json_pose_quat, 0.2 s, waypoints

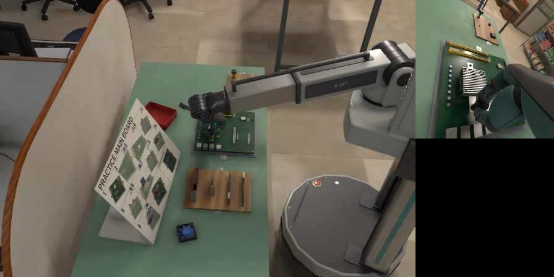R 607 304 68, 5 5 -100, -22 -97 -6, 16, tips 15 30 121, 23 61 123, 6 62 122, -8 28 64, -17 31 56. Base. Camera 96 1384 1228, 31 -63 -71, -90 -44 0
{"arm": {"position": [0.607, 0.304, 0.068], "rotation": [0.029, -0.993, 0.109, -0.020], "gripper": 0.016, "thumb": [0.015, 0.030, 0.121], "index": [0.023, 0.061, 0.123], "middle": [0.006, 0.062, 0.122], "ring": [-0.008, 0.028, 0.064], "little": [-0.017, 0.031, 0.056]}, "base": [0.000, 0.000, 0.000]}

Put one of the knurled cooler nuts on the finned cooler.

{"arm": {"position": [0.607, 0.305, 0.068], "rotation": [0.026, -0.970, 0.243, -0.015], "gripper": 0.002, "thumb": [0.018, 0.051, 0.114], "index": [0.022, 0.050, 0.120], "middle": [0.006, 0.052, 0.118], "ring": [-0.008, 0.028, 0.063], "little": [-0.016, 0.031, 0.057]}}
